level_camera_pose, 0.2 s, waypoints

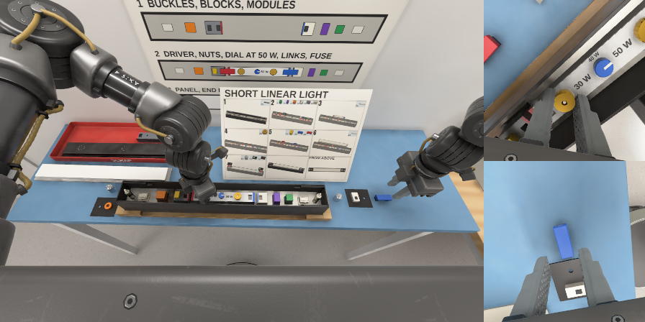R 452 570 266, 0 100 0, -3 0 -100, 31. L -111 573 251, 0 100 0, 52 0 -85, 21. Base. Head 0 57. Camera 1498, 0 84 54, 100 0 0
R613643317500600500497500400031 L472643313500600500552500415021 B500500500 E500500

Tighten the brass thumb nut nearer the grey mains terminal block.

R613642316 L472643313500600500524500403012
